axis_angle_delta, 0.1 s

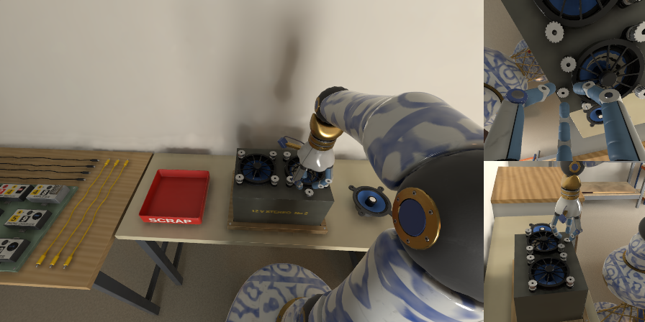R 402 -14 231, 0 0 -100, 59 -81 0, 33, tips 0 -25 147, 21 12 147, -21 12 147. Base. Camera 20 155 711, 69 4 -73, 5 -100 0

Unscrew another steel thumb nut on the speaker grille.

position: 0.8 1.4 0.0; rotation: 0.02 -0.01 -1.00 28.3; gripper: 3.3; thumb: 0.0 0.0 0.0; index: 0.0 0.0 0.0; middle: 0.0 0.0 0.0
base: 0.0 0.0 0.0
